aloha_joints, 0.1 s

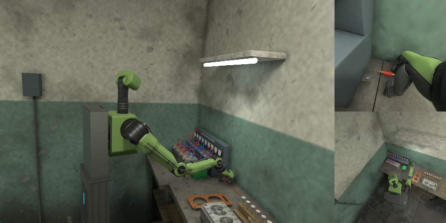R joints 43 5 53 -55 33, 735 -200 800, 15 26 -95, 88 -48 0, 21, tips 17 22 106, 17 72 108, 6 43 74, -10 40 66. Torso joints 666. Base. Camera -359 -1203 1513, 50 85 -16, 86 -50 5
[0.751, 0.081, 0.919, -0.966, 0.571, 0.22, 0.017, 0.022, 0.106, 0.017, 0.072, 0.108, 0.006, 0.043, 0.074, -0.010, 0.040, 0.066, 0.666, 0.000, 0.000, 0.000]

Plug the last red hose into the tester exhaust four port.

[0.750, 0.080, 0.911, -0.957, 0.571, 0.22, 0.017, 0.021, 0.106, 0.016, 0.071, 0.108, 0.006, 0.043, 0.074, -0.010, 0.040, 0.065, 0.666, 0.000, 0.000, 0.000]
